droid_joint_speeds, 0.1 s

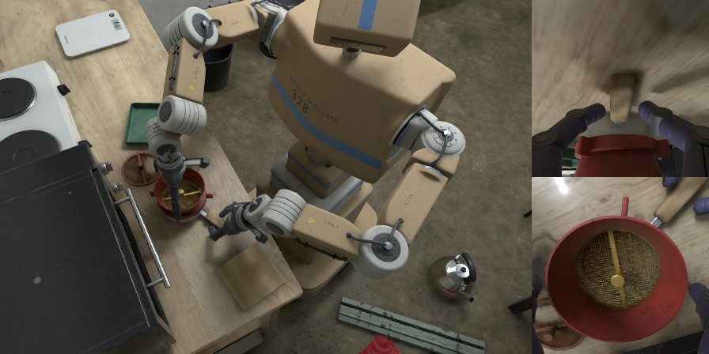R joints 122 -3 -124 63 -72 41 104, 480 -124 884, -1 -1 -100, 65 76 -1, 126, tips 0 -82 142, 0 75 145. L joints 91 18 -85 92 -60 -3 -2, 452 -8 829, 16 -55 -82, 96 28 1, 31, tips 0 26 146, 0 -22 146. Torso joints 370. Base. Camera 698 358 1823, -38 -33 -87, -72 69 5

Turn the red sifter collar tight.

[0.21, -0.14, -0.14, -0.25, -0.14, 0.36, -0.22, 0.00, 0.000, 0.034, 0.035, 0.000, -0.015, 0.008, 0.20, -0.03, 0.13, 0.05, -0.19, 0.12, 0.18, 0.65, 0.000, 0.000, 0.000, 0.000, 0.000, 0.000, 0.000, 0.000, 0.000, 0.00]
